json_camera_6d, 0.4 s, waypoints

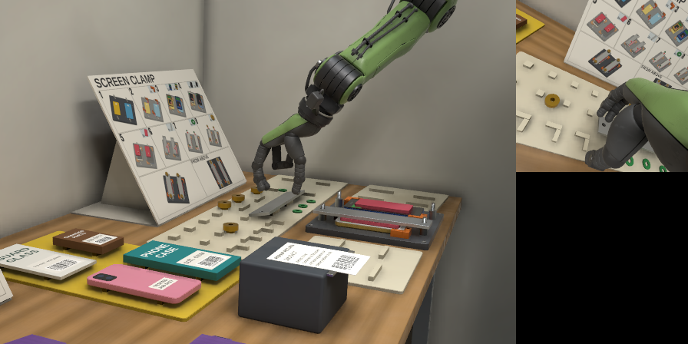R 40 25 1200, -2 99 12, -84 -8 54, 53, tips 15 13 124, 24 81 125, 6 81 125, -10 41 66. Base. Camera 345, 4 -98 -20
{"arm": {"position": [0.040, 0.025, 1.200], "rotation": [-0.543, 0.086, -0.835, -0.839, -0.084, 0.537], "gripper": 0.053, "thumb": [0.015, 0.013, 0.124], "index": [0.024, 0.081, 0.125], "middle": [0.006, 0.081, 0.125], "ring": [-0.010, 0.041, 0.066]}, "base": [0.000, 0.000, 0.000]}

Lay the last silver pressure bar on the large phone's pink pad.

{"arm": {"position": [-0.008, 0.022, 1.209], "rotation": [-0.221, 0.173, -0.960, -0.973, -0.102, 0.206], "gripper": 0.053, "thumb": [0.015, 0.012, 0.124], "index": [0.024, 0.081, 0.125], "middle": [0.006, 0.081, 0.125], "ring": [-0.010, 0.041, 0.066]}, "base": [0.000, 0.000, 0.000]}
